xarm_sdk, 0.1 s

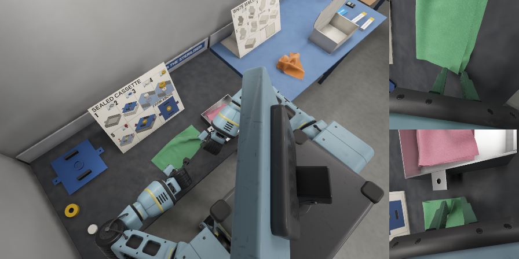R 399 -118 27, 44 -28 -85, -90 -15 -41, 30. L 366 151 31, 42 6 -91, -90 -11 -42, 30. Base. Camera 114 231 1089, 31 -29 -91, -65 -76 2
right.set_servo_cartesian([399.4, -118.4, 27.5, -154.3, -18.6, -89.1])
right.set_gripper_position(230)
left.set_servo_cartesian([366.3, 151.4, 30.9, -155.2, 0.6, -82.6])
left.set_gripper_position(229)
base.move(0.0, 0.0, 0.0)

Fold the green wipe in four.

right.set_servo_cartesian([390.3, -117.8, 48.5, -155.5, -18.8, -86.2])
left.set_servo_cartesian([356.8, 151.4, 52.9, -155.2, -0.5, -80.1])
base.move(0.0, -0.1, 0.0)
